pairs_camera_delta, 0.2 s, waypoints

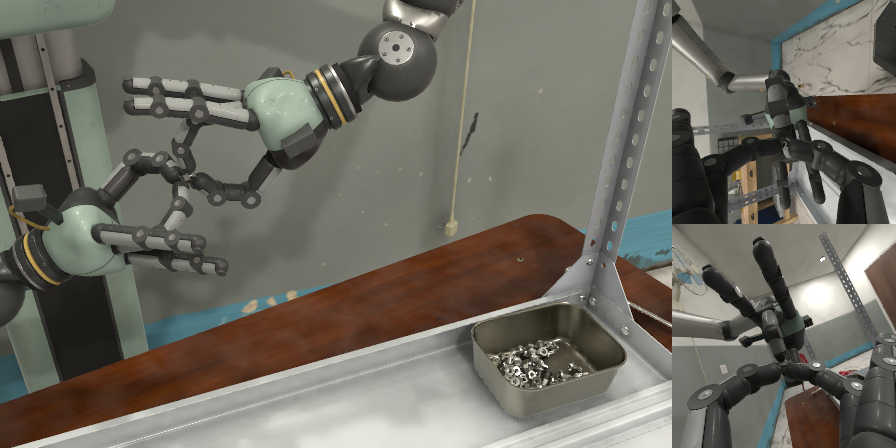R -147 -44 674, 87 -48 -5, 38 74 -56, 3, tips 0 -12 129, 23 96 135, 0 9 130, -23 96 135. L -147 -46 673, -88 47 5, 40 68 61, 5, tips 0 13 129, 23 -97 134, 0 -9 130, -23 -97 134. Camera 1313, 0 -84 -54

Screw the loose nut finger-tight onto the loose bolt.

R: position x=+1 y=+0 z=+0 grip=-3 thumb thumb_x=+0 thumb_y=+1 thumb_z=-1 index index_x=+0 index_y=+0 index_z=+0 middle middle_x=+0 middle_y=-2 middle_z=+0 ring ring_x=+0 ring_y=+0 ring_z=+0 | L: position x=+0 y=+0 z=+1 rotation rx=-24.5 ry=+12.9 rz=+1.3 grip=-3 thumb thumb_x=+0 thumb_y=-2 thumb_z=-1 index index_x=+0 index_y=+1 index_z=+0 middle middle_x=+0 middle_y=+1 middle_z=-1 ring ring_x=+0 ring_y=+1 ring_z=+2
